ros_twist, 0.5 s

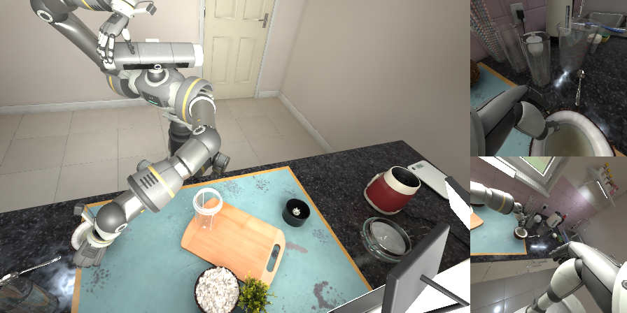R 365 16 433, 0 0 -100, 100 0 0, 81, tips 13 -10 103, 18 89 104, 3 90 105, -11 90 102, -24 88 86. L 801 202 64, -16 -56 -81, -94 -16 30, 11, tips 14 -27 104, 20 -50 106, 3 -50 105, -11 -46 102, -23 -47 92. Camera 897 622 754, -69 -22 -70, -42 90 14

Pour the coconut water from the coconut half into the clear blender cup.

right_twist: {linear: {x: 0.000, y: 0.000, z: 0.000}, angular: {x: 0.00, y: 0.00, z: 0.00}}
right_gripper: {position: 0.081}
right_thumb: {thumb_x: 0.000, thumb_y: 0.000, thumb_z: 0.000}
right_index: {index_x: 0.000, index_y: 0.000, index_z: 0.000}
right_middle: {middle_x: 0.000, middle_y: 0.000, middle_z: 0.000}
right_ring: {ring_x: 0.000, ring_y: 0.000, ring_z: 0.000}
right_little: {little_x: 0.000, little_y: 0.000, little_z: 0.000}
left_twist: {linear: {x: 0.000, y: 0.000, z: 0.000}, angular: {x: 0.00, y: 0.00, z: 0.00}}
left_gripper: {position: 0.000}
left_thumb: {thumb_x: 0.000, thumb_y: 0.000, thumb_z: 0.000}
left_index: {index_x: 0.000, index_y: 0.000, index_z: 0.000}
left_middle: {middle_x: 0.000, middle_y: 0.000, middle_z: 0.000}
left_ring: {ring_x: 0.000, ring_y: 0.000, ring_z: 0.000}
left_little: {little_x: 0.000, little_y: 0.000, little_z: 0.000}
